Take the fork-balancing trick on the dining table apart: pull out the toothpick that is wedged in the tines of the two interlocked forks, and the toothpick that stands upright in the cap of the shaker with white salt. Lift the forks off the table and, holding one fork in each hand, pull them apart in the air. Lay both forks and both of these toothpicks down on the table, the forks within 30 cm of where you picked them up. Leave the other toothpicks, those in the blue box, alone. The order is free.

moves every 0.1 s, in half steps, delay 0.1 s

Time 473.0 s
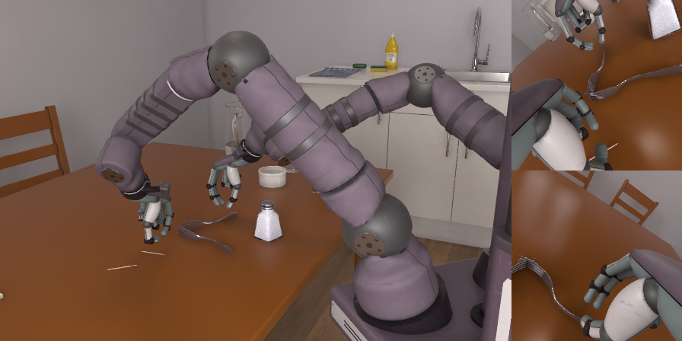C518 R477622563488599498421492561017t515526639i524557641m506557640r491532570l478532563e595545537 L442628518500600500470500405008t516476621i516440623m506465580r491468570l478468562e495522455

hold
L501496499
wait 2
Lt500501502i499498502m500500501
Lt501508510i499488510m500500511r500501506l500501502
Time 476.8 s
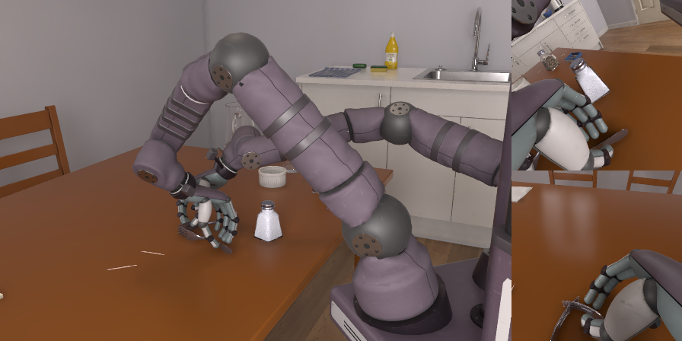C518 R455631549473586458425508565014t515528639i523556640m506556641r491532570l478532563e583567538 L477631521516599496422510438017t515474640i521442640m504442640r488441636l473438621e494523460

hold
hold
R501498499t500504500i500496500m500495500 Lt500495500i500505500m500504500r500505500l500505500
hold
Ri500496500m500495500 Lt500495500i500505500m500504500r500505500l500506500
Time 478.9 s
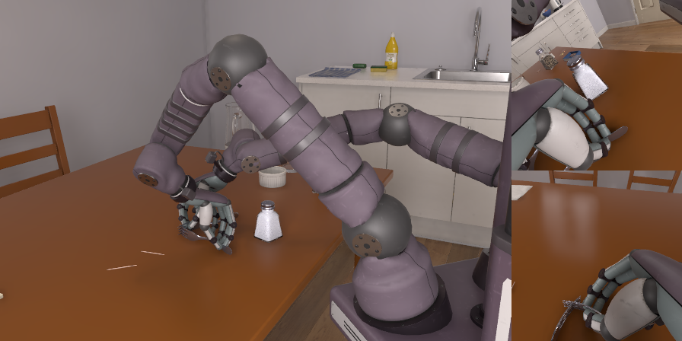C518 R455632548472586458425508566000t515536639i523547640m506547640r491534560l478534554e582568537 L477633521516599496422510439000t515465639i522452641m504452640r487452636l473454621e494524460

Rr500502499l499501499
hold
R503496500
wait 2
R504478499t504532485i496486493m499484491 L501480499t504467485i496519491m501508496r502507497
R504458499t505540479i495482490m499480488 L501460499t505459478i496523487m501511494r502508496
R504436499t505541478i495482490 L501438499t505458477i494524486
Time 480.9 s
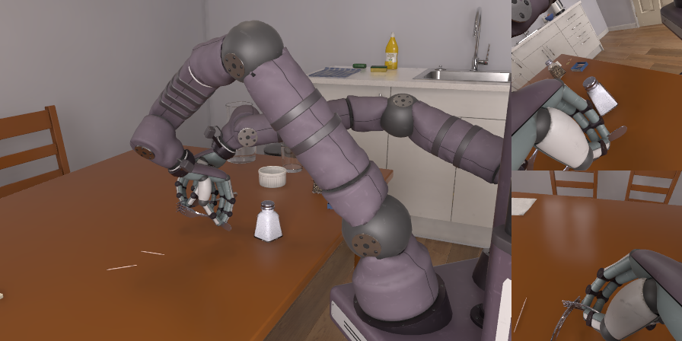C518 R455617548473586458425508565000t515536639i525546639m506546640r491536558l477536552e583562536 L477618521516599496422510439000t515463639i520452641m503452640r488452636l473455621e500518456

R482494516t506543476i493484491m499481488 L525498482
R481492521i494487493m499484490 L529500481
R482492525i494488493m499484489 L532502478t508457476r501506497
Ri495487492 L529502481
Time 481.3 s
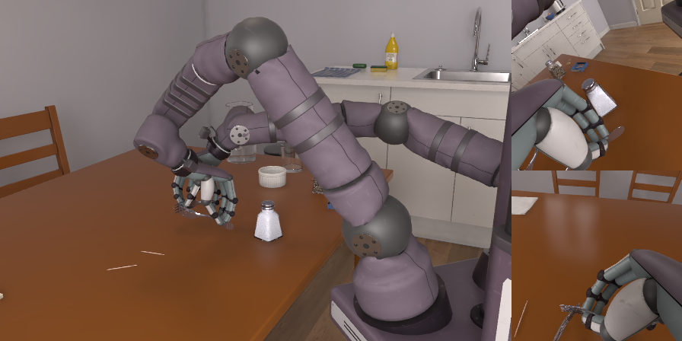C518 R451617550473586458424508565000t515534639i520545639m506543639r491536558l477536552e579566533 L480618519516599496422510438000t512463639i520452641m503453640r488453636l473455621e502517455

R494500500t503540479i499476485m499482487
R500498500t497535482i495472483m499484489
Rm499486490
hold
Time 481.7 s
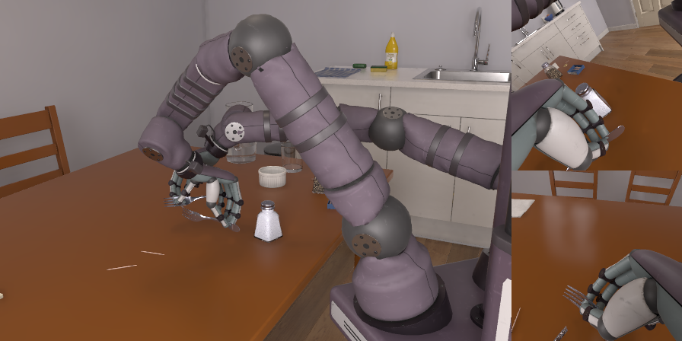C518 R450617552473586458424508565000t523539638i524549641m505540637r491536558l477536552e576568531 L482618518516599496422510438000t513463639i520452641m503453640r488453636l473455621e503516454

Rt494535481m499487491
R501508499 L503508497
R500530503t493535481i492472482 L506528495
R497552506 L509546492
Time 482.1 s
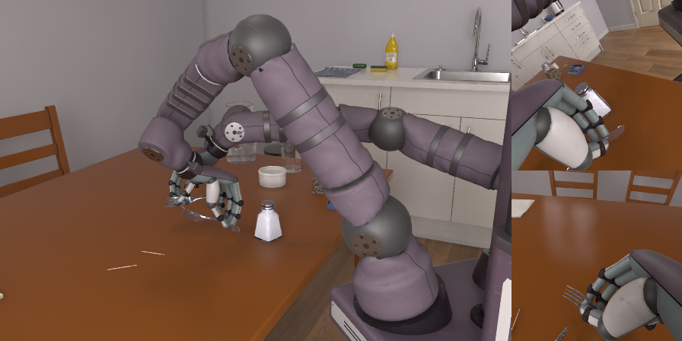C518 R450618552473586458424508565000t523539638i524549641m506540637r491536558l477536552e576569531 L482618518516599496422510438000t513463639i520452641m503453640r488453636l473455621e503516454

R496564507t492535482m499488491 L510558490
R497560506 L509554492
R500546503t491535482e496532504 L506544495
R501534501 L503530497t507457476
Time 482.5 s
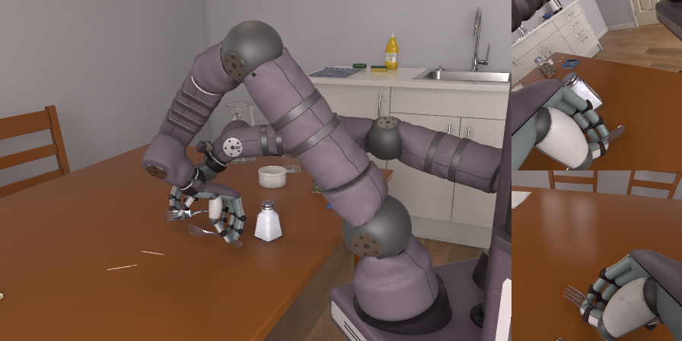C518 R449628553473586458424508565000t523539638i523549641m505540637r491536558l477536552e574574530 L483628516517599496422510438000t513463639i520452641m503453640r488453636l473455621e500518456

R503528500t490534482i493471481 L501524499
R504520499 L501518499
R503510497
hold
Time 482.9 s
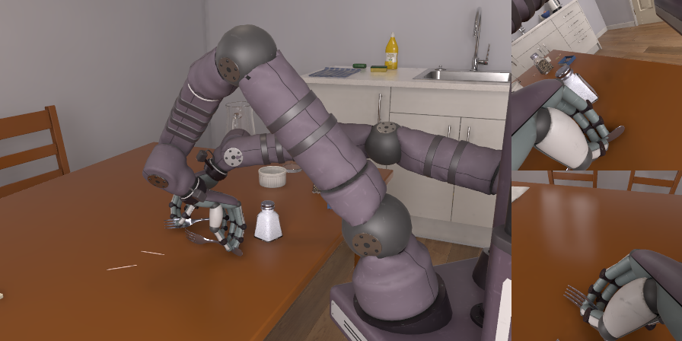C518 R449633553473586458424508565000t522539638i523549641m505540637r491536558l477536552e574577531 L483632516516599496422510438000t512463639i520452641m503453640r488453636l473455621e498520457

hold
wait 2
Rt495518493i497484492m500494496 Lt503477491i499514494m501506497r500503499
Rt501500500i500499500m500499500 Lt499500500i500501500m500501500r500501500
Rt500498500i500502500m500502500 Lt500502500i500498500m500498500r500498500l500498500
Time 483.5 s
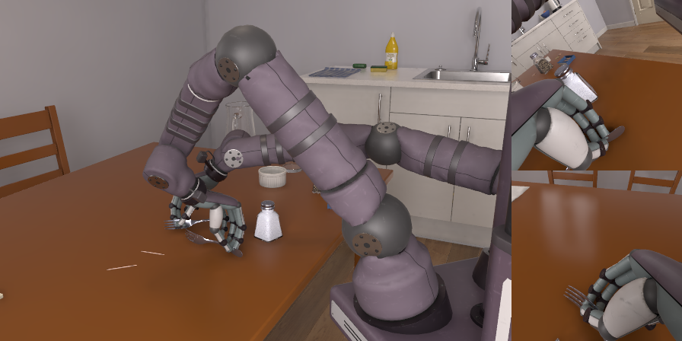C518 R449633553473586458424508565000t522538638i523549641m506540637r491536558l477536552e574577531 L483632516516599496422510438000t512464639i520452641m503453640r488453636l473455621e497520457

Rt499497500i500504500m500504500 Lt500503500i499496500m500496500r500496500l500495500
Rt496490500i500510499m500515500r500499503l500499503 Lt501509499i500490499m500489499r500490500l500489500
Rt494478500i501521499m500527501r500497507l501498505 Lt502513500i500487499m500488500r500489500l500485500
Rt494482501i500514500m500522502r500496508l501498505 Lt502509500i501493499m500492500r500491500
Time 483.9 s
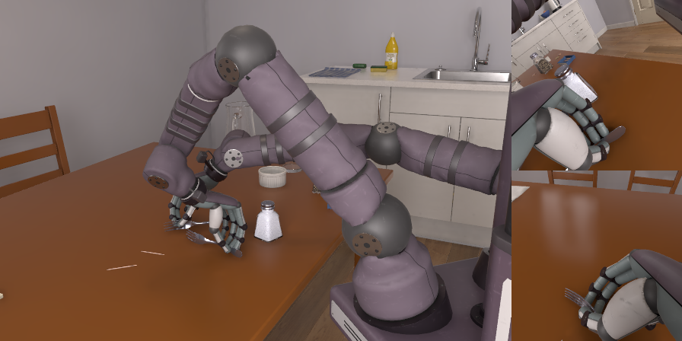C518 R449633553473586458424508565003t522533639i523554641m506546638r491536559l477535552e574577531 L483632516516599496422510438007t512469639i520446641m503447640r488448636l473449621e497520457

Rt496491501i500506501m500515503r500498507l501499506 Lt502503501l500493500
Rm500509503r500499505l500498505 Lt501499500l500497500
Rt499501500i500499500m500508503l500498504 Li500501500
Rm500508503r500500502l500499502
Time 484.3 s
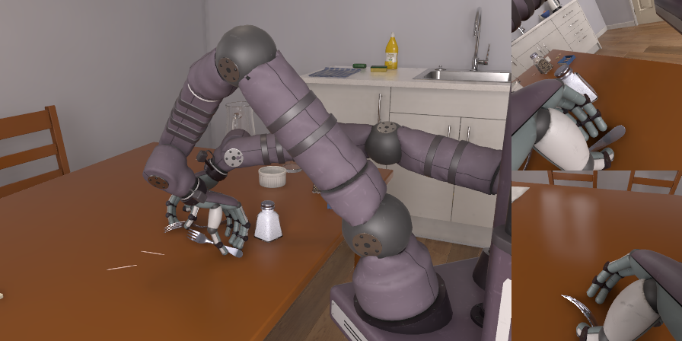C518 R449633553472586458425508565036t516516640i523568641m506566639r491532568l478533560e574577531 L483632516516599496422510438023t515477640i521439640m503439640r488439636l473437621e497520457

hold
Rm500506503l500500501
hold
Rm501506504
hold
R503500497 L501494499
R503480497m500505503 L501472499
R503452497 L503446497
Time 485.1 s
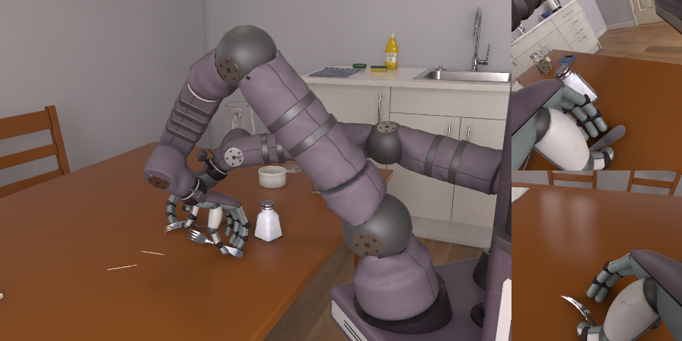C518 R449632553472586458425508565037t516517639i523568641m507568641r491532570l478532563e574577532 L483632516516599496422510438022t515476639i521440640m503439640r488439636l473436621e497520457

R507422496 L506418495
R516400493m499496498 L513402488
R531388490m500495498 L523388475
R543380487m500496498e549424523 L534384466
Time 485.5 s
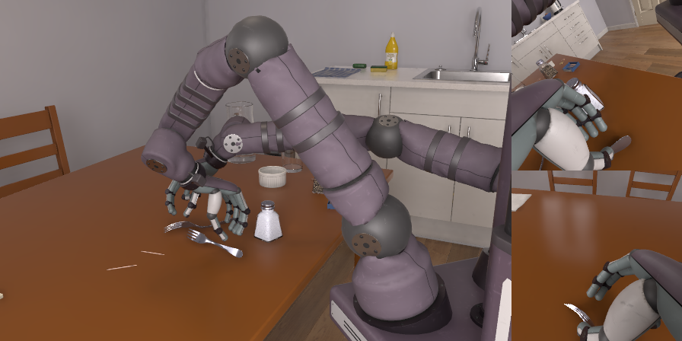C518 R449622553473586458425508565038t515517639i523568641m507572643r491532570l478532563e575572531 L483621516516599496422510438022t515476639i521440640m503439640r488439636l473436621e503516453

R546390487m500498499 L535392462
R540410487 L531412466
R526444490 L521444478
hold
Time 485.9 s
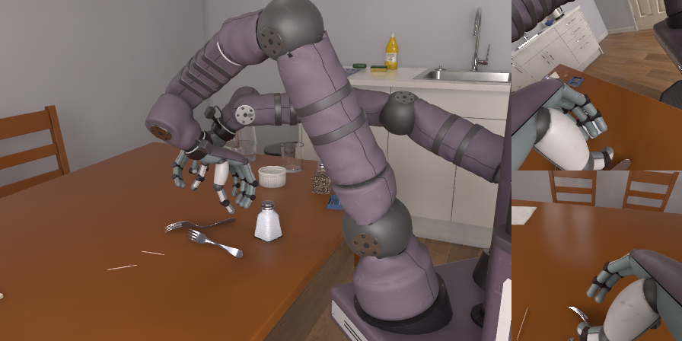C518 R456604551472586458425508565036t515517639i523568641m506568641r491532570l478532563e583559534 L489603510516599496422510438022t515476639i521440640m503439640r488439636l473436621e515509445

R506490497
hold
L501498499
hold
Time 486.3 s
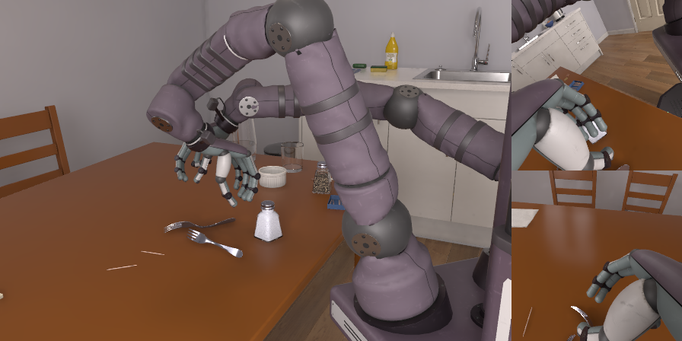C518 R457601551473586458425508565036t515517639i523568641m506568641r491532570l478532563e584557535 L490600509516599496422510438022t515476639i521440640m503439640r488439636l473436621e518508443

hold
hold
hold
hold
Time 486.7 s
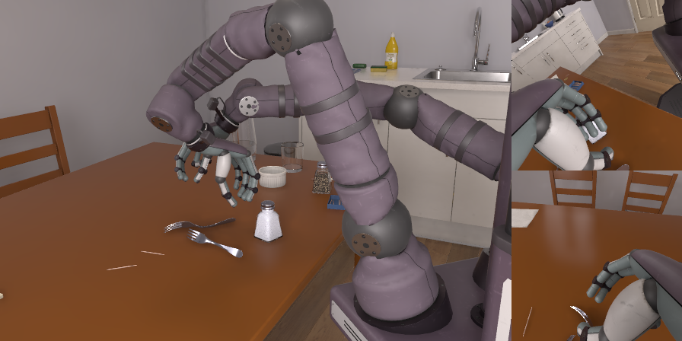C518 R457601551473586458425508565036t515517639i523568641m506568641r491532570l478532563e584557535 L490600509516599496422510438022t515476639i521440640m503439640r488439636l473436621e517508443

hold
hold
hold
hold
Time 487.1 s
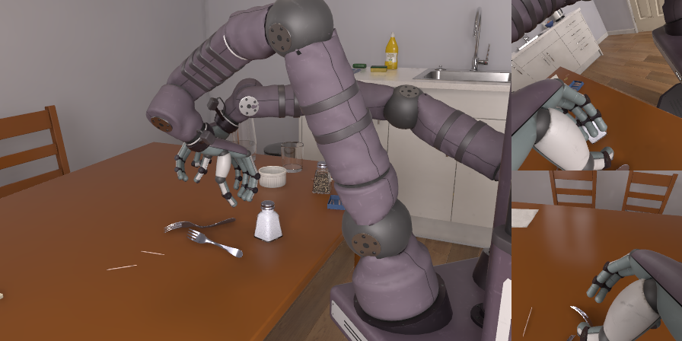C518 R457601551473586458425508565036t515517639i523568641m506568641r491532570l478532563e584557535 L490600509516599496422510438022t515476639i521440640m503439640r488439636l473436621e517508443

done
